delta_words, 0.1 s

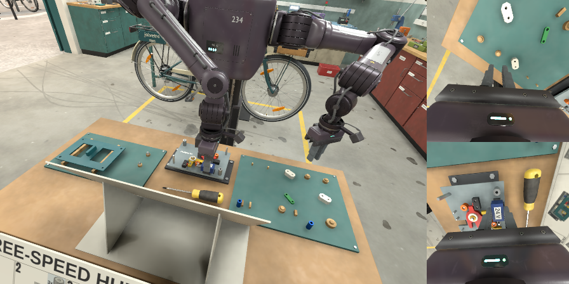R 22 490 503, 0 100 0, -25 0 -97, 25. L 389 453 536, 0 100 0, -94 0 -35, 18. Base. Camera 548, 5 61 79, 100 -8 0

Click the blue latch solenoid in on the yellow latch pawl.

R right 0 tipaway 0 close 11 L right 0 B500500500
